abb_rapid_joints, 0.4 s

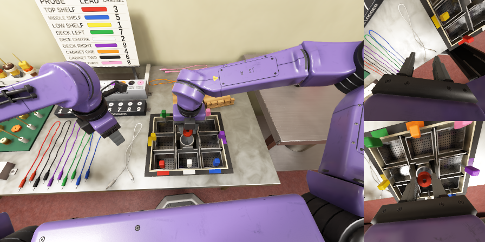R joints 120 30 67 120 85 85 60, 379 -55 155, 0 0 -100, -6 -100 0, 37. L joints 111 62 87 134 -33 -115 -121, 348 179 217, -1 0 -100, -78 -62 1, 46. Torso joints 700. Base. Head -6 57. Camera 119 -7 622, 54 -5 -84, -10 -100 0
T_ROB_R: MoveAbsJ [120.3,30.1,66.8,120.2,85.0,85.3,60.4], vmax, fine, tool0;
T_ROB_R: g_MoveTo 36.6;
T_ROB_L: MoveAbsJ [111.1,62.1,86.7,133.9,-33.5,-115.4,-120.8], vmax, fine, tool0;
T_ROB_L: g_MoveTo 46.1;
Set_torso [699.6];
Set_base [0.0,0.0,0.0];
Set_head [-5.7,57.3];

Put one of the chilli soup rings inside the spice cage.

T_ROB_R: MoveAbsJ [118.3,29.6,65.8,121.7,83.2,82.8,63.6], vmax, fine, tool0;
T_ROB_R: g_MoveTo 33.4;
T_ROB_L: MoveAbsJ [111.1,62.1,86.7,134.0,-33.5,-115.4,-120.8], vmax, fine, tool0;
Set_base [-0.1,0.0,0.0];
Set_head [-5.8,57.2];
